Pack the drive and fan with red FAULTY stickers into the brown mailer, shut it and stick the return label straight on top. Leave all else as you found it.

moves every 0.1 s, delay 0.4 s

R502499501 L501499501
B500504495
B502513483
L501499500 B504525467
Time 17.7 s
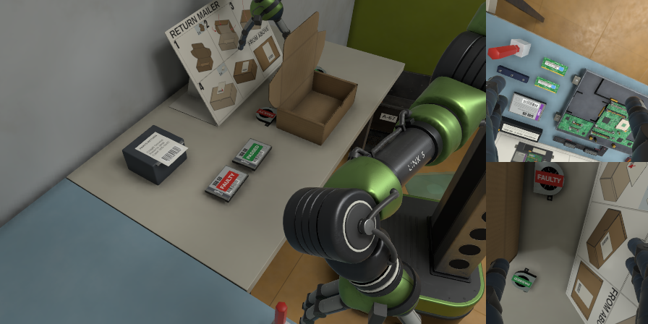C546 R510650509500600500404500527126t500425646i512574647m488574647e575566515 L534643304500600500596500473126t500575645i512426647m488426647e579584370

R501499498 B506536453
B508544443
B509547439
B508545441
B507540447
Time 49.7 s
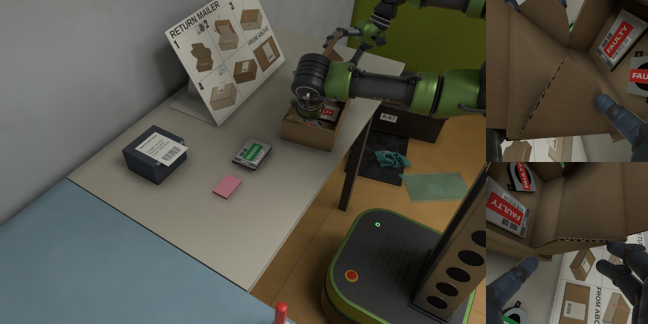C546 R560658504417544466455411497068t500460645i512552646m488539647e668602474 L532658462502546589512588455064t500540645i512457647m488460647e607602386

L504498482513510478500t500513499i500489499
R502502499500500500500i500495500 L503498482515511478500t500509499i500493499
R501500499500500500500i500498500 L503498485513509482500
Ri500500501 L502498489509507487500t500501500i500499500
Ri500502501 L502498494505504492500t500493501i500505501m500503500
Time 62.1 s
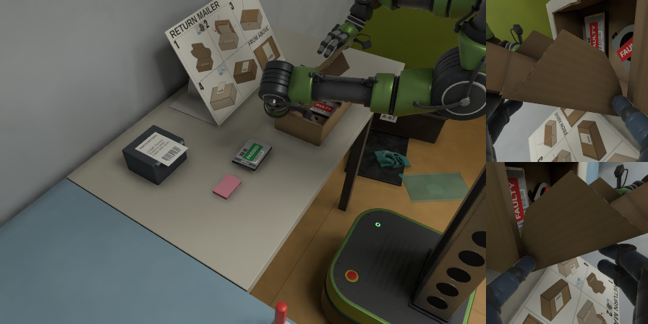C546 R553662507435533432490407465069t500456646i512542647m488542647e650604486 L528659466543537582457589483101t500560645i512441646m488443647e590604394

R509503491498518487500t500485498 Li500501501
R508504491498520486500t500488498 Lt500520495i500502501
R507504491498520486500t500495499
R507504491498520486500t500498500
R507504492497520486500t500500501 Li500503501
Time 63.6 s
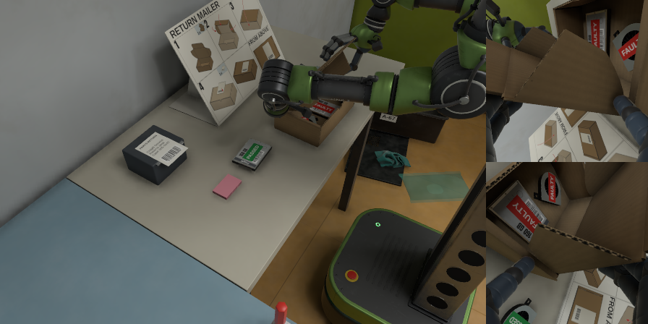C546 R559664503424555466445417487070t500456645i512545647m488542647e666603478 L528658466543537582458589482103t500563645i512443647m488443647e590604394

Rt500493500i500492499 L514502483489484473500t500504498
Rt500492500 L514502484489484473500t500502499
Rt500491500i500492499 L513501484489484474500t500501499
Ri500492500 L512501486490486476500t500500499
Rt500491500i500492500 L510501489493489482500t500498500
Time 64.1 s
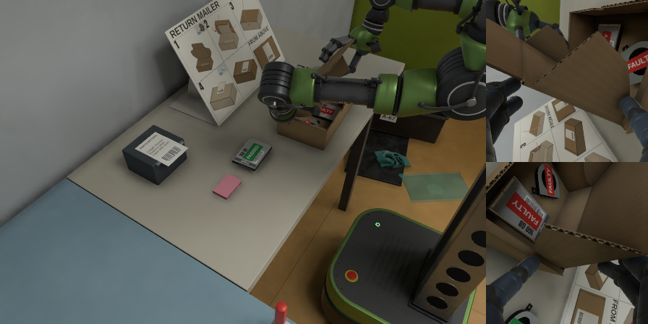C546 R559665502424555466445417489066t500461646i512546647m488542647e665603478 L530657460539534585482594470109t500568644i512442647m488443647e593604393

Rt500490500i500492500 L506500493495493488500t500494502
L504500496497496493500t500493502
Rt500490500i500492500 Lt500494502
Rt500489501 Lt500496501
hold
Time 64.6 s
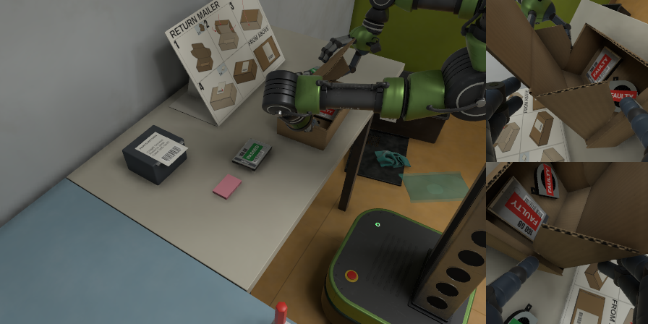C546 R558664502424555466445417489066t500460645i512543646m488542647e665603478 L535657454532534588522588458108t500567643i512442647m488443647e595604393

Rt500488500
hold
hold
Rt500488500 L500500501
Rt500487500
hold
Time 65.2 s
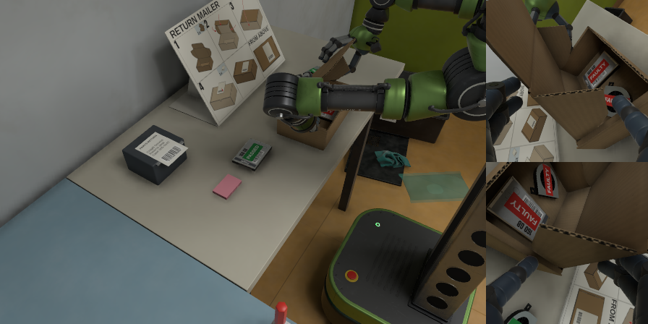C546 R558664502424555466446417489066t500459646i512542647m488542647e665603478 L536657453531534589529586457100t500560646i512442647m488443647e595604393

Ri500493499
Rt500486499
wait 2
L504502498
Rt500486500 L506504496
L507509496
R502504500t500485500 L505513497
R502500500 L503513498
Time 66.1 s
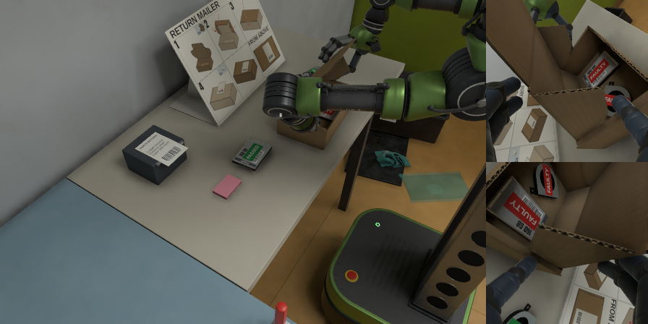C546 R558664502423554466446417489066t500458645i512541647m488542647e665603478 L536657453531534589529586457100t500560646i512442647m488443647e595604393

R502496499i500495499 L501510499
R501495495501498499500 Li500501500
R500496491501497498500i500498500 Lt500507499i500503500
R498501490501496499500t500502500i500499500 L500503501501500501500t500510498
R499506492500496500500t500511500i500500501 L500503501t500512498i500504500
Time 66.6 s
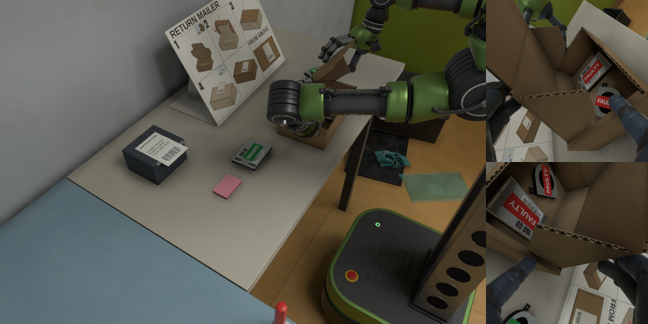C546 R558663502423554466446417489067t500456646i512539646m488542647e665603478 L538661452532534589529585457096t500555646i512440647m488443647e596604392

R499510495499497501500t500514500i500501501 Lt500513498
R499510496t500514500 Lt500515498i500501501
Rt500513500i500499500 Lt500515497i500499500
Rt500511500 Lt500517497
R498502498499500501500i500495500 Lt500516497
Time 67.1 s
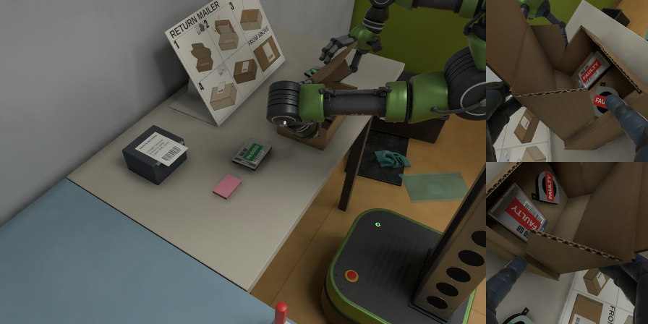C546 R559663500426556463445418486076t500447645i512540646m488542647e666603478 L538661452532535588529585456092t500552646i512442646m488443647e596604393

Lt500516497
Lt500517496
Ri500492499 L501504500t500517496
R498499499 Lt500518496
R499496500t500506501i500491499
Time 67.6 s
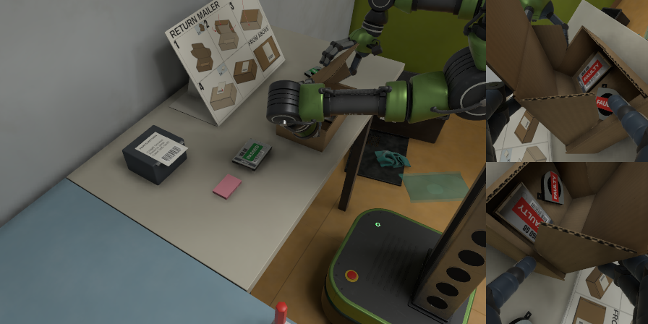C546 R559665499426556462445418486069t500457645i512545647m488542647e665603478 L538661452532535588529585456096t500555646i512442646m488443647e596604393

R499491501i500491500 Lt500519495
R500487501500500501500i500491500 Lt500519495
R499487498502500501500t500506500i500492500 Lt500520495
R498491493506500500500t500503500
R497495488510499500500t500496500i500498500 Lt500521494
R497499486511499499500t500495500
R498501489506500500500t500495500i500501500 Lt500521494
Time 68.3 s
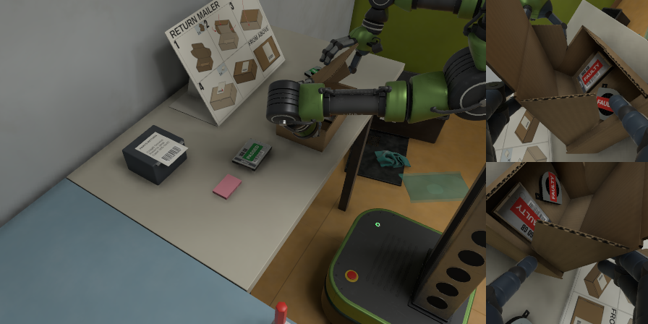C546 R559663499426555462445417486065t500459646i512540647m488542647e665603478 L537661452532535588529585456097t500556646i512442646m488443647e596604392

R499504496496502501500t500497499i500502499 Lt500521494
R500507501490502501500t500498499i500503499 Lt500522494
R500510503489502501500t500498500i500503500
R499510502
R499509501496501501500 Lt500522493
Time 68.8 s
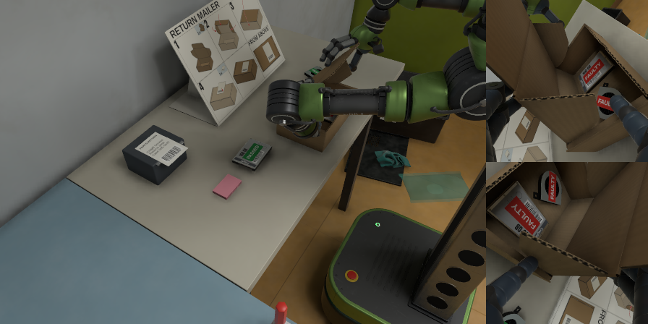C546 R558661496426559468445420477064t500458646i512537647m488542647e669602479 L537661452532534588529585456098t500557646i512442646m488443647e596604393

R499508500t500497500i500499500 Lt500523493
Rt500495500i500498500
R499505500500500500500t500493500i500497500
Rt500491501i500496500 Lt500523493
Rt500490501i500495500
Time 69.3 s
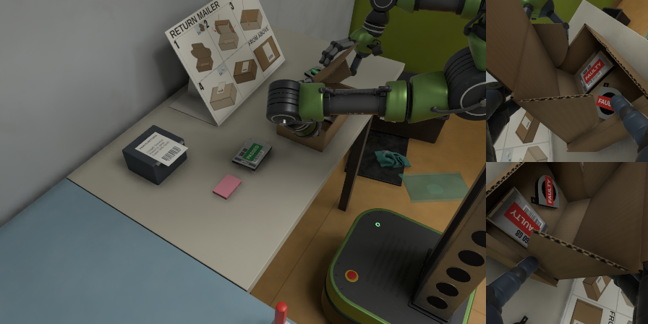C546 R558664496425555463446417487065t500460645i512543646m488542647e667603478 L537661452531534588529585457098t500558646i512442646m488443647e596604393

Rt500488501i500494500 Lt500524493
Rt500488501
R498505501t500487501i500493500 L501506502
R497505504t500486501 L500506504t500524492
R496505509t500485501 L498506509
R495505514t500484500i500493500 L497506514
R494505519500501501500 L495507519501501501500
R493505521t500483500 L493507522
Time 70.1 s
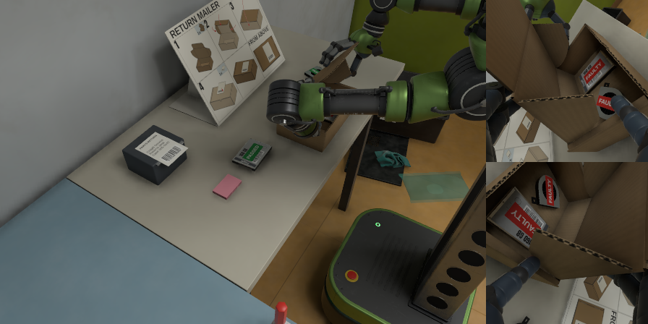C546 R558664497425555463446417487064t500462645i512544646m488542647e666603478 L537660452531534589529586457099t500559646i512442646m488443647e596604393

R494505520501500501500t500483500 L493506521504501503500t500518494
R495504515503498501500t500485500i500497500 L494505516507501506500t500515495
R497500507506494503500t500504500i500498500 L499504506513502513500t500511496
R500500499510490504500t500511500i500499500 L506505498519504520500t500508497
R502501494512488506500t500512500i500501500 L511505491524504525500t500507498
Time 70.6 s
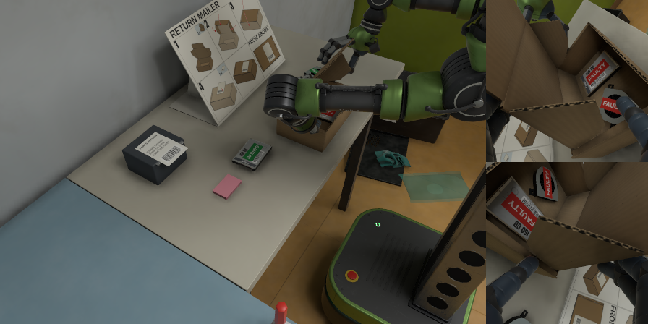C546 R557664501425554463446417488066t500458645i512540647m488542647e663603479 L537660457533535588529584455106t500565644i512442646m488443647e593604393

R503501492512487506500i500503500 L513505490526504528500t500507499
R502501494510489505500 L514506492521503530500t500508499
R501501496507492503500i500503500 L515507496515501531500i500501501
L516508500507499532500t500512497
L516508503501496531500
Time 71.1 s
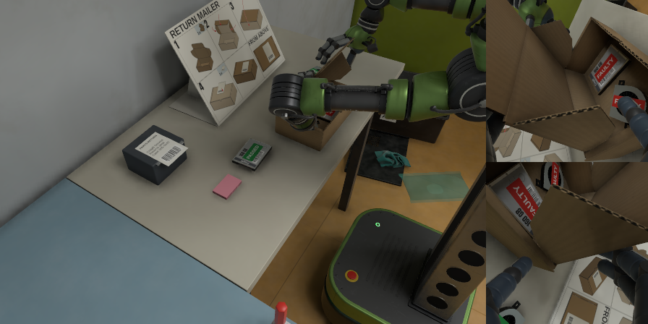C546 R556665504426555461451416476069t500454646i512538647m488542647e662604479 L537659458530530591514593465105t500564644i512441646m488443647e598604392

L516509505497495530500i500504501
L515509506495494529500i500506501
L514510506493494528500t500513496i500509502
L513511506491494526500i500512503
L512511506489495524500i500515503
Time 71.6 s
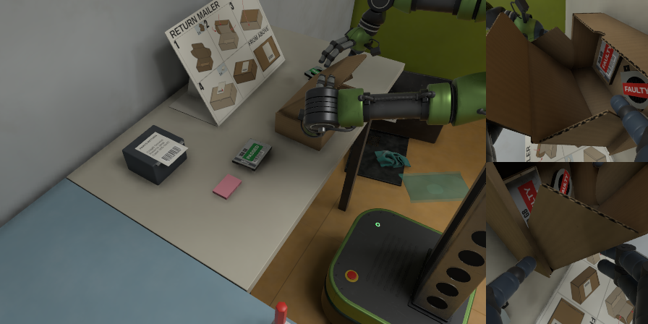C546 R557665502427555459458417463068t500457646i512541647m488542647e664603478 L543660456520527594475594478101t500558646i512437646m488443647e615601387

L511510506486495522500t500509496i500516503m500502500
L510510506484495521500i500516502
L509510507483494521500t500506497m500505500
L506510508483493522500t500504498i500510501m500506501
L504510509482492523500t500502499i500506501
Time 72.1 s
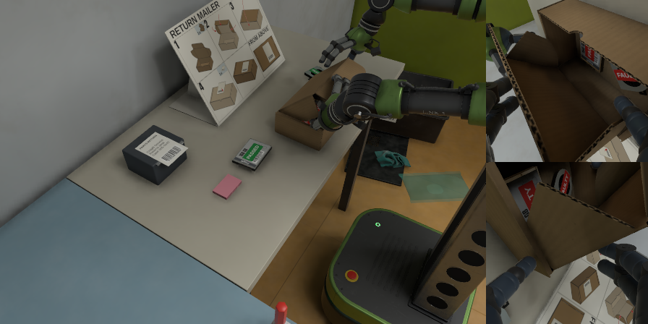C546 R557665502427555458458417463068t500457646i512542647m488542647e664603478 L548663459500542591446576465108t500563645i512436646m488439646e625595372

L502508510484493522500t500500501i500503501m500507502
L501505509487494519500t500497501i500501500
L501502507491496513500t500495502i500499500
Lt500494502i500495500
Lt500494502i500493500
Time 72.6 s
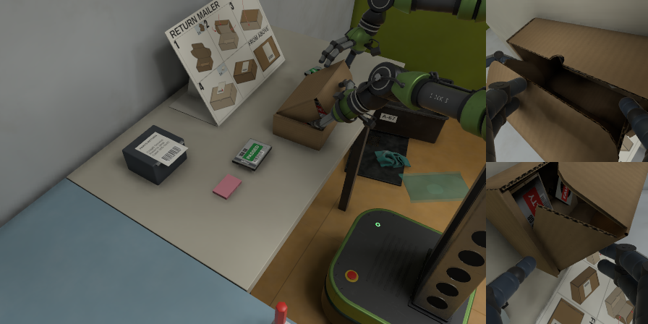C546 R557665502427555459458417463068t500457646i512542647m488542647e664603478 L551668461480559578432548446105t500567643i512449647m488441646e608594355

Lt500495501i500494499
L501501500t500496501i500496499m500501501
Lt500497500m500501500
hold
Lt500498501m500501500
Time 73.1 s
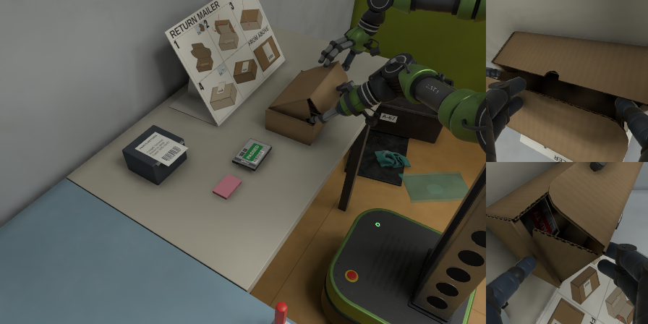C546 R557665502428555459458417463068t500457646i512542647m488542647e664603478 L551669463466564569428529437100t500562645i512446648m488444647e596597357

Lm500500501
R500501500 Lm500499501
Lm500499500
hold
Lt500501500
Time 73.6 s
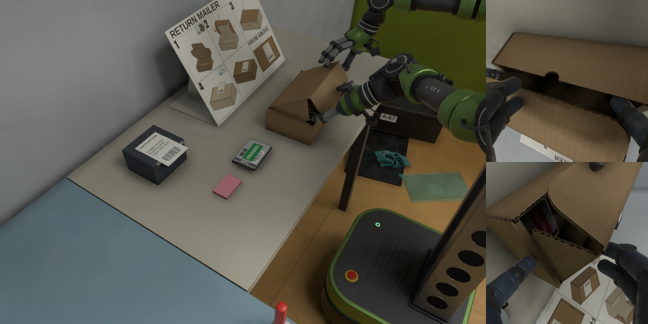C546 R557666502428555459458417463068t500457646i512542647m488542647e664603478 L551669463466564569428529437098t500558645i512442647m488444647e595597357

Lt500501499
hold
R500500501501499501500 Lt500501499
R499500502502496502500
R496501504504492503500
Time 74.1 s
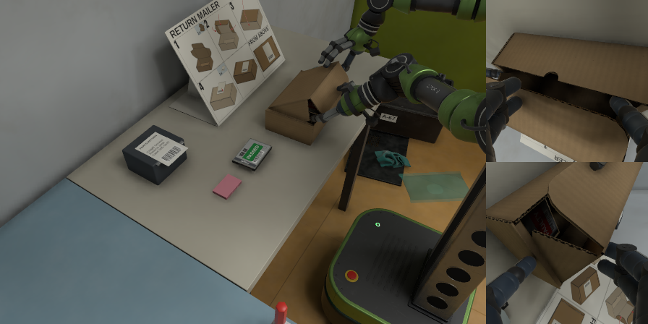C546 R557666502428555459458417463068t500457646i512542647m488542647e664603479 L551669463466564569428529437099t500558646i512442647m488442647e595597357

R491501507507486504500 Lm500499500
R487502510511480506500 Lt500501500
R483502513513476507500
R482503515514474509500
R481503516514473509500
R481504516514473510500
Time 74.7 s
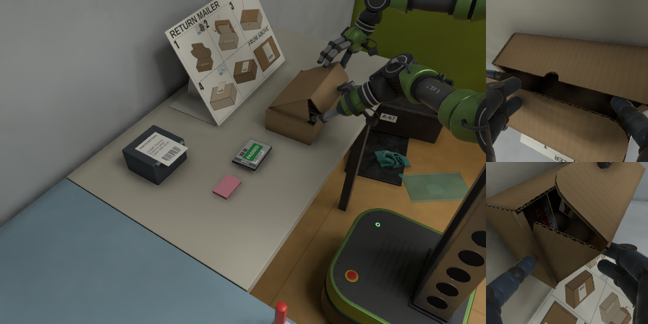C546 R555666503430555454466418455068t500457646i512542647m488542647e662603479 L551669463466564569428529437099t500559645i512442647m488442647e595597357

R479504517514473511500 Lt500501500
R479505517514474513500
R478506515513476514500
R478506510511480514500
R480505501506485510500
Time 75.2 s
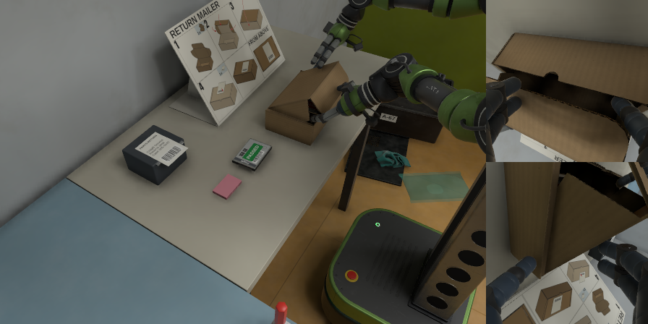C546 R547667509443556440498426432068t500457646i512542647m488542647e652604485 L551669463466564569428529437100t500559645i512442647m488442646e595597357

R485503492502491505500
R491501487498496499500
R497499485496500496500
R501498488496502495500
R503498491497502495500
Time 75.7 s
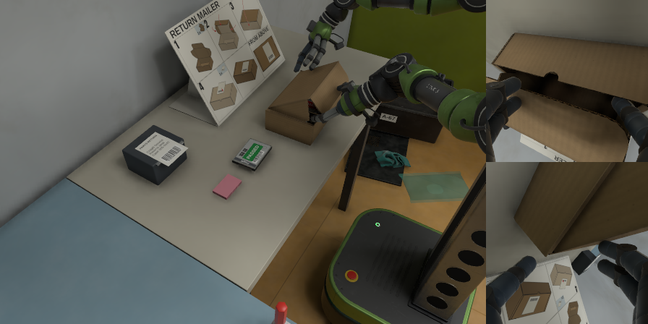C546 R538670513453556432531439427068t500457646i512542647m488542647e641604492 L551669463466564569428529437100t500559646i512442647m488442646e595597357

R503499495498502497500
hold
hold
hold
Lm500501501
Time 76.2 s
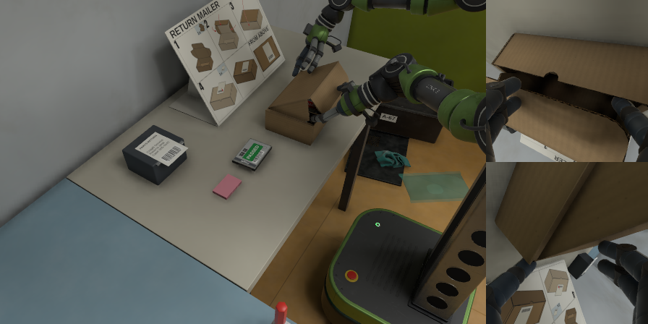C546 R537670508455556430528434430068t500457646i512542647m488542647e639603493 L551669463466564569428529437100t500559646i512442647m488442646e595597357

hold
R501499499
Lm500501500
R502499499
R501499499
Lt500500499
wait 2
L502498499497496500500
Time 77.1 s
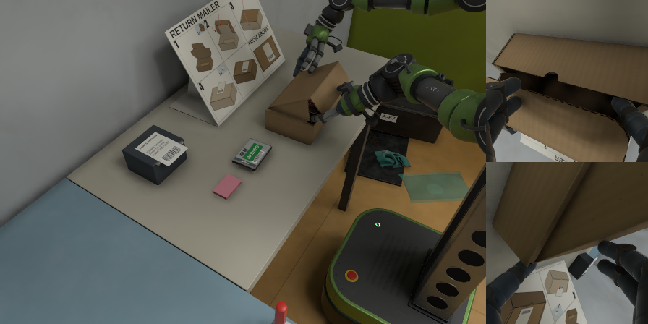C546 R538670507455556430527434430068t500457646i512542647m488542647e639603493 L551669463466564569428529437100t500559646i512442647m488442647e595597357

L503496499494491500500
L504495499491485498500t500500501
L506496500489481495500
L508499502491479490500
L510503505493480486500m500503501
L510506510497482484500t500501500m500504501
L509509514501485483500m500505501
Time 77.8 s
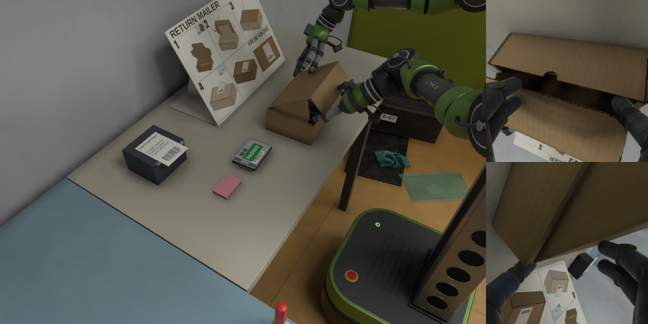C546 R538669507455556430527434430068t500457646i512542647m488542647e639603493 L552669463461567563433526431100t500559645i512442647m488441646e593598359

L508511518503488483500m500505501
L508513519504491483500m500505501
L506511518504493486500
L504507515503495490500
L503505509502497493500
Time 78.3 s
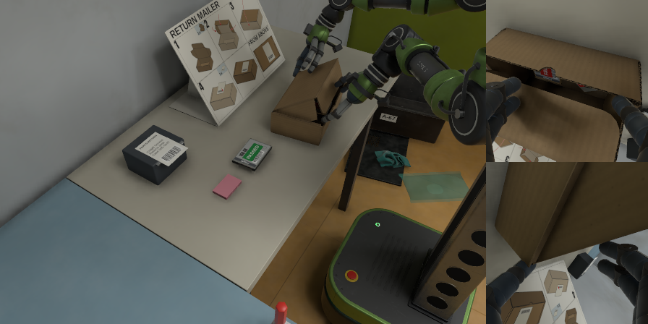C546 R537669507455555430527434430069t500456646i512543647m488542647e639603493 L555669465459578547456529415101t500560645i512442647m488441646e591601370

Rt500501500
hold
Lt500498500m500501500
Ri500499500
Rt500502500 Lm500500501
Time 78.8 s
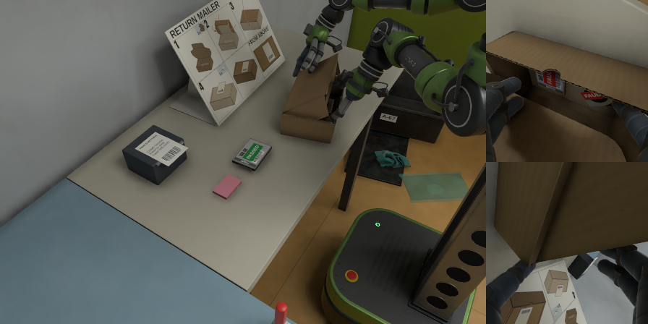C546 R537669507455555430527434430069t500456646i512542647m488542647e639603493 L557672471469583547469538413100t500560645i512442647m488444647e592603377

L500500500500499500500m500500501
L500498500499500500500m500499500
L499495500497501501500t500499501
Rt500502499 L498491500495502502500
L498487500494502503500m500498500
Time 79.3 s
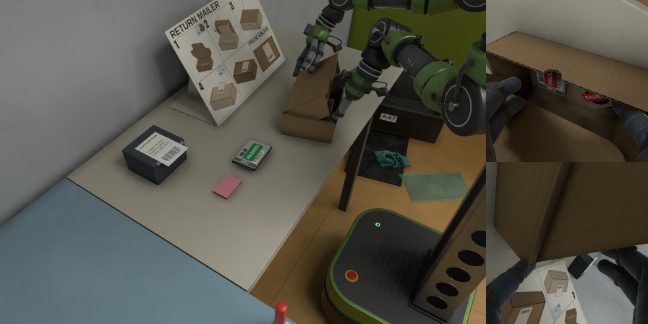C546 R538669507455555430527434430068t500456646i512542647m488542647e639603493 L557672472470583547469539413099t500559645i512442647m488444647e592603377

Ri500498500 L498485500493501503500t500501500
L499484500494500502500
L500484500495498502500m500498499
Rt500500501i500497500 L502487500496495502500
L505492500498490501500
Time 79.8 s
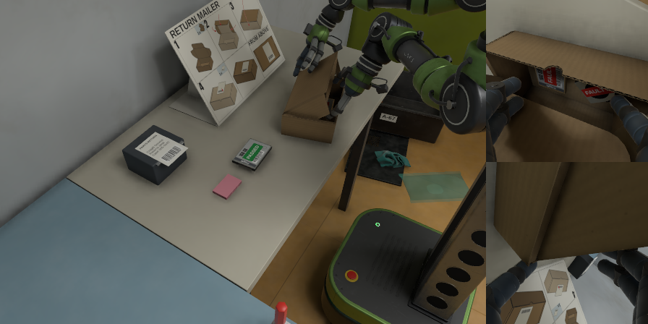C546 R537669508455555430527433430067t500458645i512543647m488542647e639603493 L557670472470585543466533412098t500558646i512442647m488443647e592603378

Rt500499501 L507496500499486500500
L509498500501484500500
L508499500501484500500
Ri500496500 L507500500501485500500
L505499500501489500500
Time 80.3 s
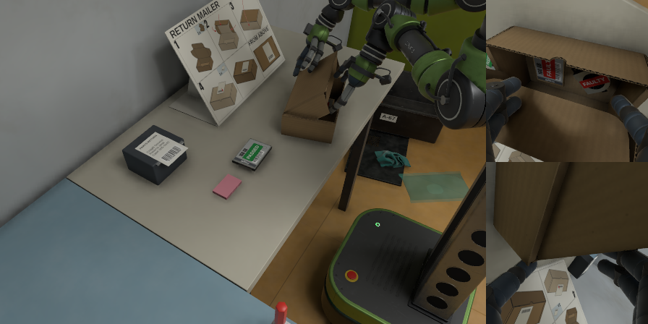C546 R537669508455555430527433431068t500458646i512543647m488542647e639603493 L558665471466587536471527408100t500559646i512442647m488441646e591604382

hold
Lm500501501
L500500500500498500500
Ri500495500
Lm500502501
